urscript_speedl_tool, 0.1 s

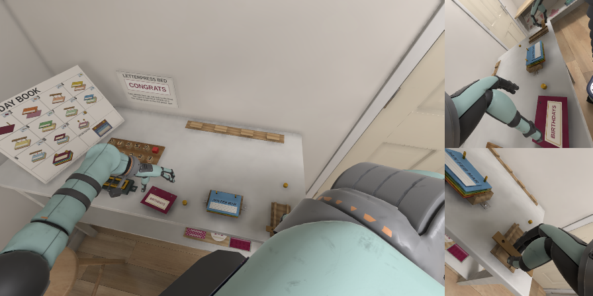R 202 656 207, 0 100 0, 20 0 98, 15, tips 13 26 104, 18 53 105, 4 53 105. L -209 596 340, 0 100 0, -91 0 -41, 81, tips 13 10 103, 18 -89 104, 3 -90 105. Base. Head -40 49. Camera 1500, 1 76 65, 100 -1 0

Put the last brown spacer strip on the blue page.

speedl(in_tool([-0.003, -0.004, -0.016, 0.00, 0.00, 0.00]), a=5) # right
rq_move(255) # right
set_thumb([0.000, 0.000, 0.000]) # right
set_index([0.000, 0.000, 0.000]) # right
set_middle([0.000, 0.000, 0.000]) # right
speedl(in_tool([0.000, 0.000, 0.000, 0.00, 0.00, 0.00]), a=5) # left
rq_move(0) # left
set_thumb([0.000, 0.000, 0.000]) # left
set_index([0.000, 0.000, 0.000]) # left
set_middle([0.000, 0.000, 0.000]) # left
set_base([0.000, 0.000, 0.00])
set_head([0.00, 0.00])
